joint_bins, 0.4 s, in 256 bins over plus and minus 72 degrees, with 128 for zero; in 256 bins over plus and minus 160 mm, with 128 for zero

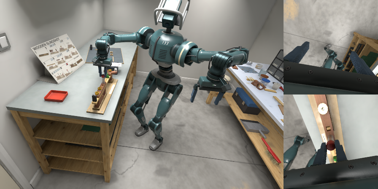R joints 89 19 -78 73 -95 100 11, 544 -89 170, 1 0 -100, 67 -74 1, 23. L joints 7 109 0 91 -71 97 -134, 352 535 268, -1 0 -100, 71 -71 -1, 110. Torso joints 404. Base. Camera 1003 722 690, -59 -55 -58, -73 67 10

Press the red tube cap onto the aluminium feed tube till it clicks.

128 128 128 129 128 128 129 78 128 128 128 128 128 128 128 255 128 128 128 128
